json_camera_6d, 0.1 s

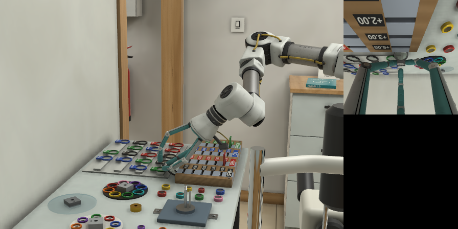R -22 146 1478, -69 65 32, -53 -16 -83, 22, tips 0 -18 199, 17 10 200, -12 7 198. Base. Camera 542, 0 -97 -24
{"arm": {"position": [-0.022, 0.146, 1.478], "rotation": [0.492, 0.742, -0.456, -0.531, -0.159, -0.832], "gripper": 0.022, "thumb": [0.000, -0.018, 0.199], "index": [0.017, 0.010, 0.200], "middle": [-0.012, 0.007, 0.198]}, "base": [0.000, 0.000, 0.000]}

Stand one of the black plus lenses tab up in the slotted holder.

{"arm": {"position": [-0.009, 0.135, 1.473], "rotation": [0.595, 0.622, -0.508, -0.590, -0.091, -0.802], "gripper": 0.007, "thumb": [0.000, -0.015, 0.199], "index": [0.012, 0.005, 0.198], "middle": [-0.013, 0.007, 0.198]}, "base": [0.000, 0.000, 0.000]}
